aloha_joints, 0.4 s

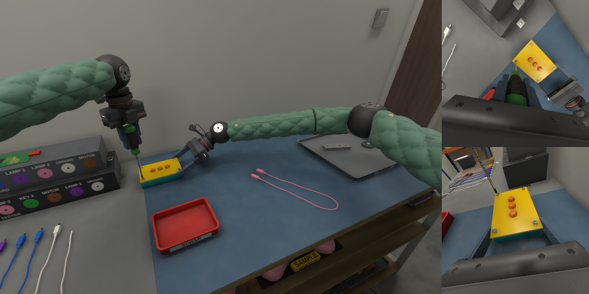R joints 91 35 -99 86 -38 34 -61, 912 24 32, 14 87 -47, 99 -15 0, 100. L joints 112 33 -103 82 108 -92 68, 888 159 186, 0 0 -100, 34 -94 0, 29. Torso joints 455. Base. Camera 267 210 487, 74 -44 -51, -53 -85 -4
[1.955, 0.570, -1.793, 1.431, 1.884, -1.601, 1.182, 0.27, 1.591, 0.607, -1.723, 1.505, -0.657, 0.597, -1.061, 0.91, 0.455, 0.000, 0.000, 0.000]

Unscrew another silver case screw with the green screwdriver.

[1.905, 0.582, -1.716, 1.431, 1.834, -1.647, 0.257, 0.09, 1.591, 0.605, -1.726, 1.504, -0.658, 0.597, -1.060, 0.80, 0.456, 0.000, 0.000, 0.000]
